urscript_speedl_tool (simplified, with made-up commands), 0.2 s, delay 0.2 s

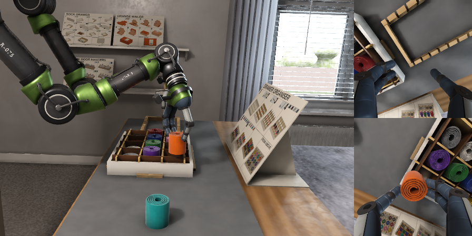R 13 274 906, 0 100 0, -59 0 81, 48, tips 0 -32 145, 12 33 146, -12 33 147. L -4 278 1290, 0 100 0, 57 0 82, 72, tips 0 45 145, 12 -44 147, -12 -44 147. Base. Camera 415, 1 24 97, 100 -4 0

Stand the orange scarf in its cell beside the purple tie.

right: speedl(in_tool([-0.004, 0.028, 0.015, 0.00, 0.00, 0.00]), a=5)
right: rq_move(188)
right: set_thumb([0.000, 0.000, 0.000])
right: set_index([0.000, 0.000, 0.000])
right: set_middle([0.000, 0.000, 0.000])
left: speedl(in_tool([0.000, 0.000, 0.000, 0.00, 0.00, 0.00]), a=5)
left: rq_move(110)
left: set_thumb([0.000, 0.000, 0.000])
left: set_index([0.000, 0.000, 0.000])
left: set_middle([0.000, 0.000, 0.000])
set_base([0.000, 0.000, 0.00])
